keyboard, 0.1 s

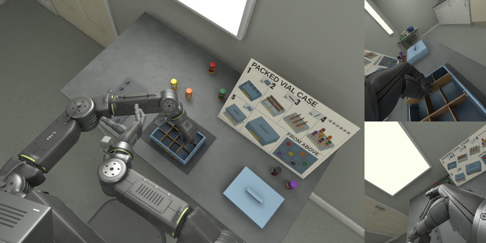R -171 711 304, -54 28 79, 84 28 47, 81, tips 13 -10 103, 18 89 104, 3 90 105, -11 90 102, -24 88 86. L 17 1034 324, -4 99 -15, -80 6 60, 0, tips 13 -34 105, 21 -43 106, 5 -44 105, -8 -34 50, -18 -33 45. Base. Camera 1093, 0 93 37, 100 0 0

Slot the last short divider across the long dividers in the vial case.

L> f3
